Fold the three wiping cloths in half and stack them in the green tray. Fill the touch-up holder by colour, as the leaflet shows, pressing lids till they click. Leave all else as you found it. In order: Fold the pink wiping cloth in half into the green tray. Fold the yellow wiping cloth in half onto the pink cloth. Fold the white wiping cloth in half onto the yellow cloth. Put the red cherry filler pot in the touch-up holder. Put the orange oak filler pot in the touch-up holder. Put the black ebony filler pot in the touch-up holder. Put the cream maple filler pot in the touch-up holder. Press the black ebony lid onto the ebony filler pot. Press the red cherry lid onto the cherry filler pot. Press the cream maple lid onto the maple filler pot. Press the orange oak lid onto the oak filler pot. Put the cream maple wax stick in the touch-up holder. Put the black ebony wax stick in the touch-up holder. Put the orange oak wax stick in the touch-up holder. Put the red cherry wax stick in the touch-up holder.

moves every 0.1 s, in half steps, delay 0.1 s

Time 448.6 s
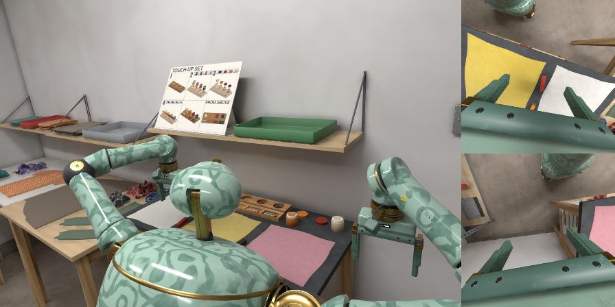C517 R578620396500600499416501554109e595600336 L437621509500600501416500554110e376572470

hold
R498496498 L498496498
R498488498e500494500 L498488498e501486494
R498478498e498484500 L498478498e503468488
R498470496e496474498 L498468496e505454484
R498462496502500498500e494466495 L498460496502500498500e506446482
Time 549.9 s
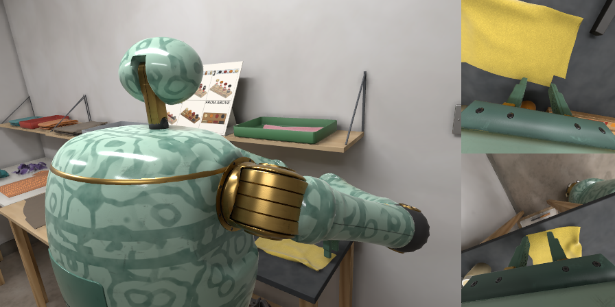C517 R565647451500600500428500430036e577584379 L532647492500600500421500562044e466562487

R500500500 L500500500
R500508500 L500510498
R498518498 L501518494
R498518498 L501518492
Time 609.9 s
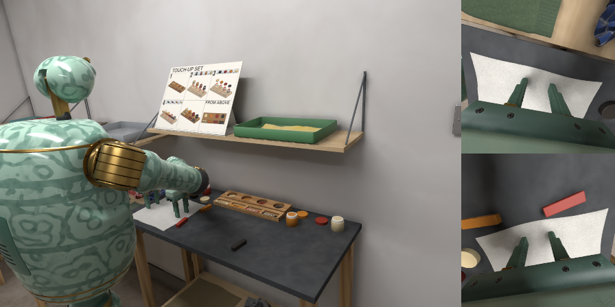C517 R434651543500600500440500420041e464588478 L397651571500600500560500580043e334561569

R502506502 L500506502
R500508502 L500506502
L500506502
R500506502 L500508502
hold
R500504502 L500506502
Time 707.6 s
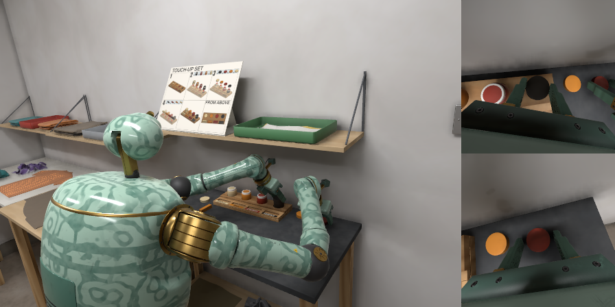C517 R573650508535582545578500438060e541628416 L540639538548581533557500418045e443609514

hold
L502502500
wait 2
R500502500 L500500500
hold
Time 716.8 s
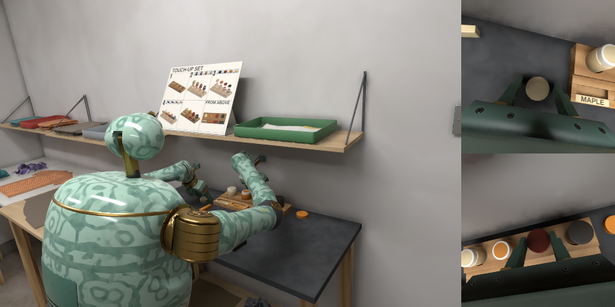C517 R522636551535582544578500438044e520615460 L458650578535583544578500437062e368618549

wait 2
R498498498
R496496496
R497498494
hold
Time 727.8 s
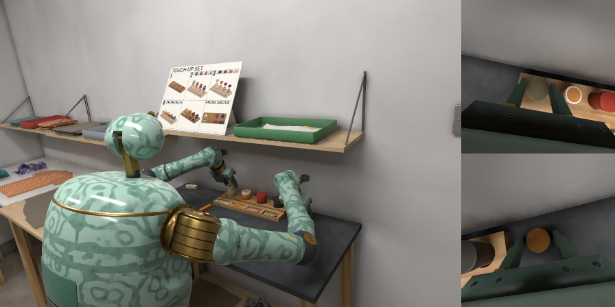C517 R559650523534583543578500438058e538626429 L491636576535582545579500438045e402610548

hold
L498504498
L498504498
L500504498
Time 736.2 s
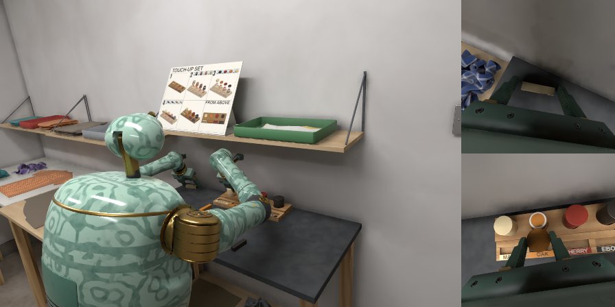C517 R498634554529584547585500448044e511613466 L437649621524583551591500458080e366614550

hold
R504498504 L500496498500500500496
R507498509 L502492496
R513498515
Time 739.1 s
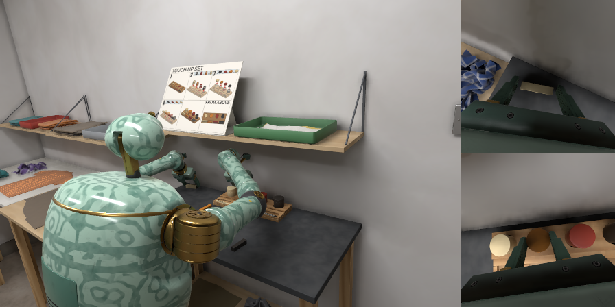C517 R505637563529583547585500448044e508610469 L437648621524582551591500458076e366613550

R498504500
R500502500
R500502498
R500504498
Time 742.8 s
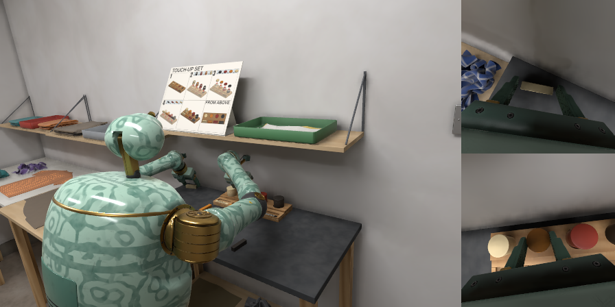C517 R505638563529582548585500448044e508611469 L437648621524582551591500458076e366613550

hold
hold
hold
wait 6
R497496494498500502500 L498494498
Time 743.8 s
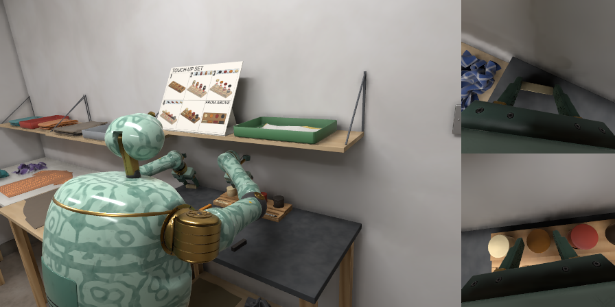C517 R506638563529582548585500448058e508611469 L437648621524582551591500458063e366613550

R491490487 L500486498
R485482471498502500500 L503478492
R478478452 L505474486
R477484438498504500500 L508478477
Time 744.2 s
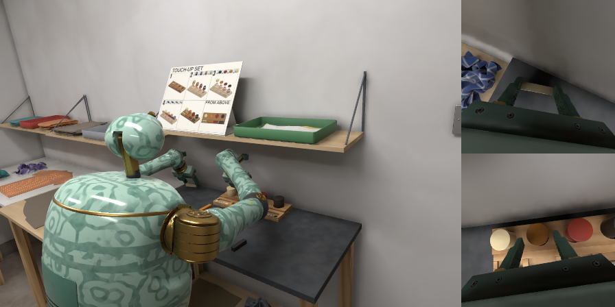C517 R503636559529583547585500447058e509611468 L437645620524582551591500458063e366612551

R480490432498504502496 L515484467500502500500
R484496428494506503500 L522490454500504500500
R488498427492506505497 L527494444500506500500
R490498427489506507500 L532496439500508500500
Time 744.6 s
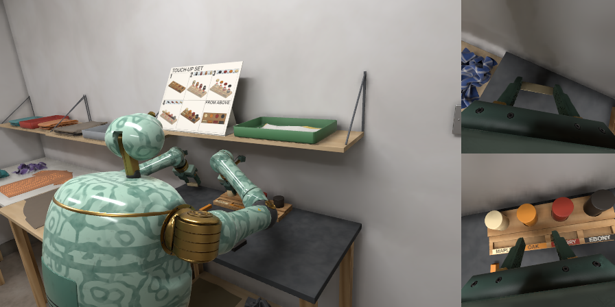C517 R499634544530585544583500445051e515616462 L441642612525582551590500456063e365612551

R494498431489506507497 L534498435498508500500
R498498434489506507500 L536498433498508500500
R498498434489506507497 L536498435500508500500
R498498434489506507500 L538498435500508500500
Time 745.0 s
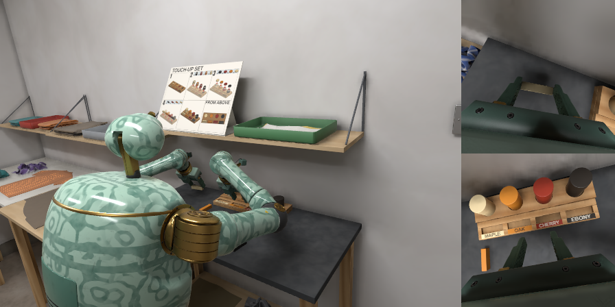C517 R498634530527589538581500441045e522616457 L448642599528582549587500451063e365613550

R496500431487506509496 L538500435500508502500
R496500427485506511500 L542500435500508500500
R497500425483506513497 L542498437498506500500
R495502425483506515500 L542498437498506500500
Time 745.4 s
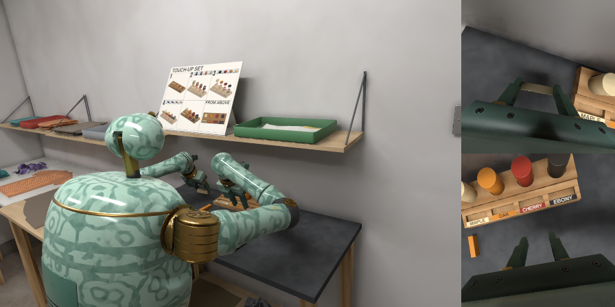C517 R498634515523593529579500438038e531610451 L457642585531582548584500446063e370614551

R495502425483506515496 L541498439500508500500
R495502423483506515500 L543500442500508500500
R495504423483508515500 L545500442500506500500
R491508423480508516500 L543500444500506500500
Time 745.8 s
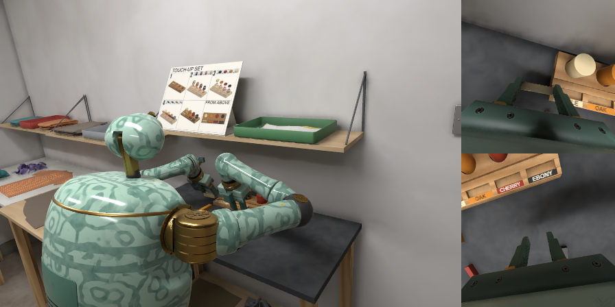C517 R497635500515597517576500435034e538604443 L466642573533583546582500442063e377615551

R485510422480508516500e521492464 L541500447500506500500
R481516424482508517500e517504463 L536500455500504500500
R480522430483508515497e515510465 L532500461500504500500
R485520446487506511500 L523500472
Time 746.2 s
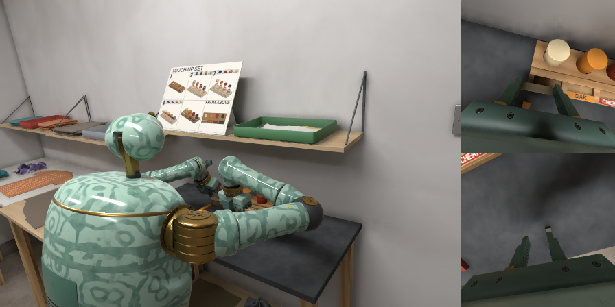C517 R494638484504600505572500430034e543602434 L475642562534583545580500439063e386615550

R487514465491504507500 L514500483
R492508481 L507500491
R497502494498500502500
hold
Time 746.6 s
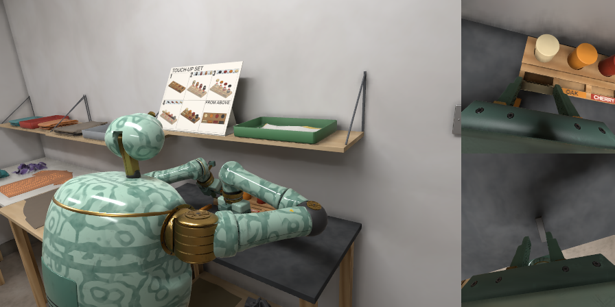C517 R492641477500600499570500429031e544604430 L477643559535583545579500439063e390616549

hold
hold
R500502498 L502500504
R502508496 L507500509
R505514494500498500500 L511500511
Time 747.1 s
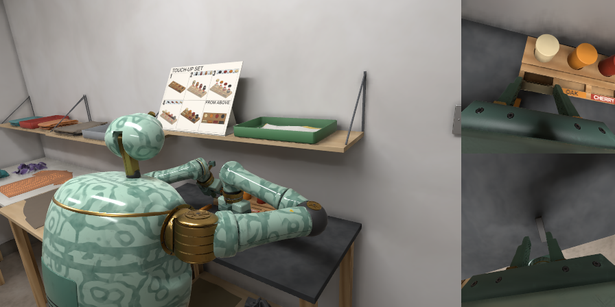C517 R492641478500600499570500429031e544604430 L478643559535583544579500439063e390616549

R505518494 L513498515
R505520494502498498500 L513498515
R503522494 L511500511
R503518494 L507500507
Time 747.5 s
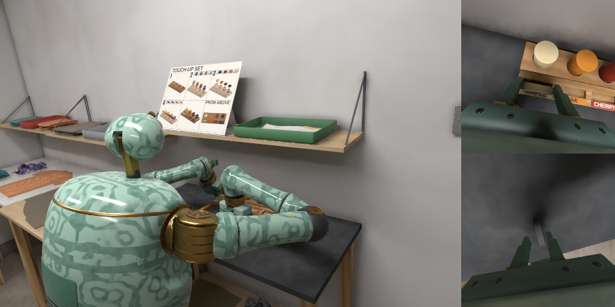C517 R494645477500600499571500429031e545608428 L480643563534583544579500439063e392616549

R500510498
R500504498 L500500502
hold
R500500500
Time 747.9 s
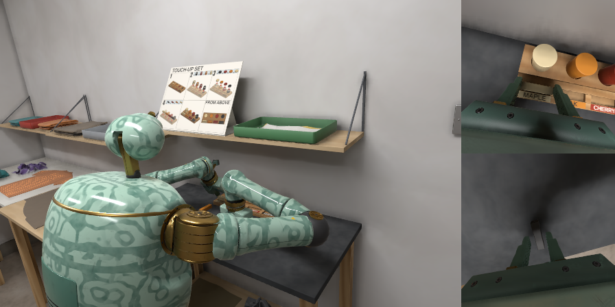C517 R494648476500600500571500430031e544610427 L481643564535583544579500439063e393616549

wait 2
L500500498
L500502498
L500506498
L498508500
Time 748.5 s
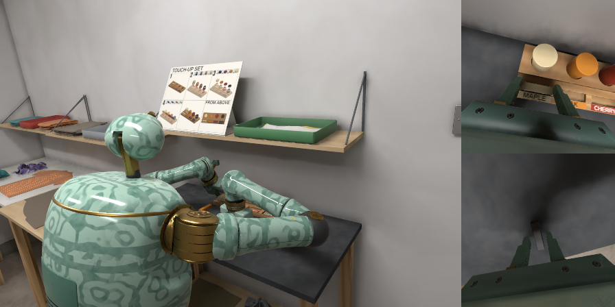C517 R494648476500600500571500430031e544610427 L481644564535583545579500439063e393616549

L498510500
L498506498
L500504498
L500498500
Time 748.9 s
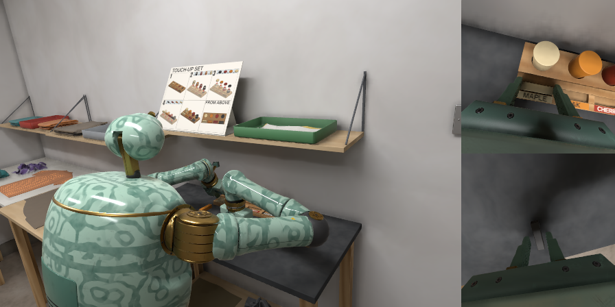C517 R494648476500600500571500430031e544610427 L481645564535583544579500439063e393617549

hold
hold
hold
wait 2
R500506500
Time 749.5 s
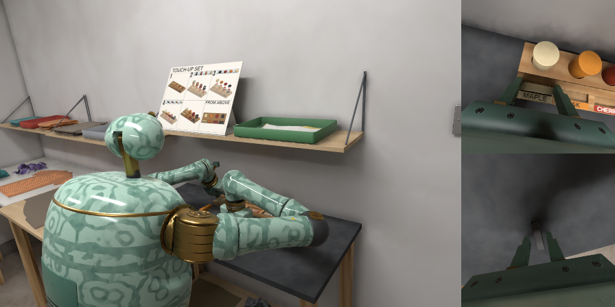C517 R494648476500600500571500430031e544610427 L481645564535583544579500439063e393617549

R500512500
R500514500
R500512500 L500500498500500500510
L498498498500500500509
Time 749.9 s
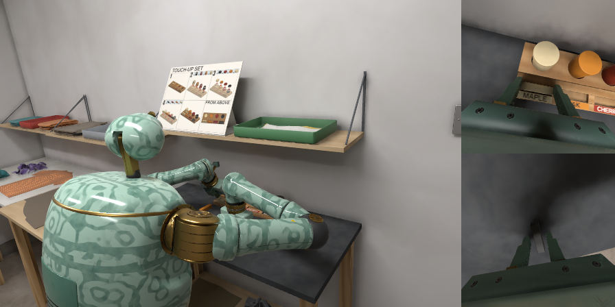C517 R494650476500600500571500430031e544612427 L481645564535583544579500439063e393617549

R498502498
L500498500
L500500500
hold
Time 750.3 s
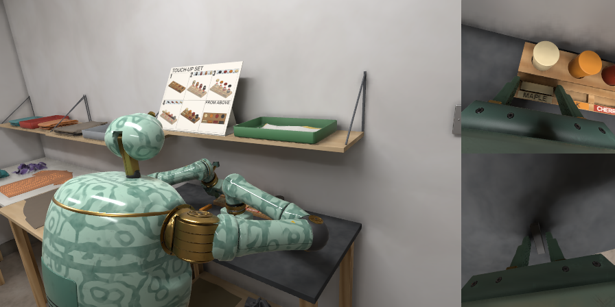C517 R494651476500600500571500430031e544613426 L481645564535583544579500439072e393617549

R500498500500500500477
hold
hold
hold
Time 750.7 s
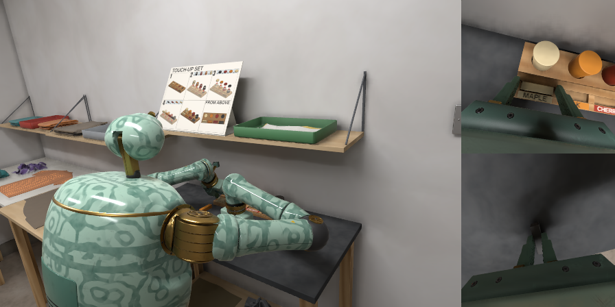C517 R494651476500600500571500430014e544613426 L481645564535583544579500439072e393617549

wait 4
R498486500 L497486494
R500474500500502500500 L491476489498500502495
R503468506500514500500 L483476484493500505500
R509470513500526500500 L479486484489500509495
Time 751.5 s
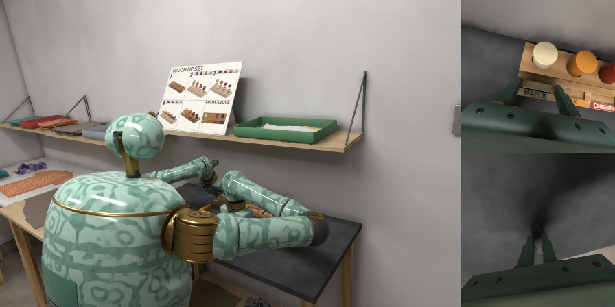C517 R494647477500600500570500428014e544610427 L480643562534583543579500439067e393615549

R514476523500532500500 L477490486487502511500
R519482530500534500500 L477494488487502511496
R521488534500534500500 L479498490489502509500
R521492532500534500500 L481500492489502509497
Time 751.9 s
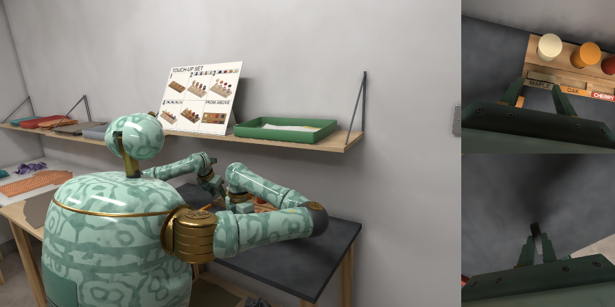C517 R498643482500600500551500414014e545604429 L476641560528589536578500438058e392612550

R521496530500534500500 L481500492489500509500
R521496530502534500500e497498508 L481500492491500507497
R521496530502534500500e495500510 L483500492491502507500
R521498530500534500500 L484500495491502507497
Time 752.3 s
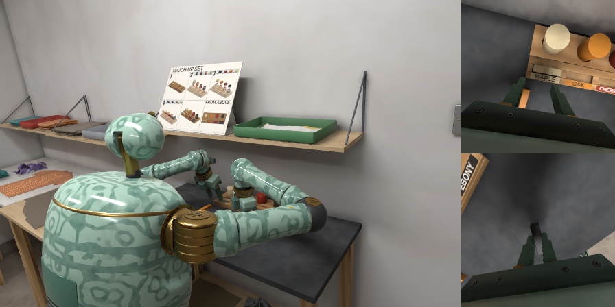C517 R502642489500600500528500404014e544602431 L472641558523593529578500437052e390610551

R521498530500534498500 L484500497491500507500
R521498532500534498500 L484502495491500509496
R523496534500534500500 L484500495491502509500
R525498534500534500500 L484498495491502507497
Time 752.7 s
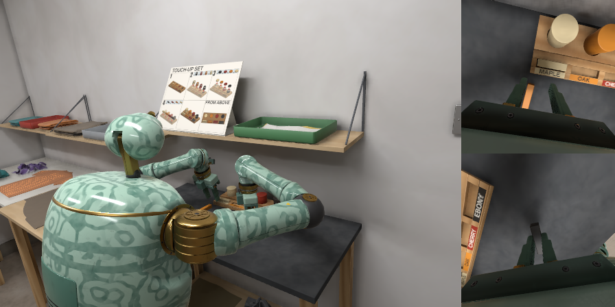C517 R507642496500600499503499400014e543600434 L469642557518596523577501436045e389608551

R525498534502534500500 L484498495491500507500
R525498536502534500500 L484500495489500507497
R527498537500534500500 L485500493489502509500
R529500539500534500500 L485502493489502509497
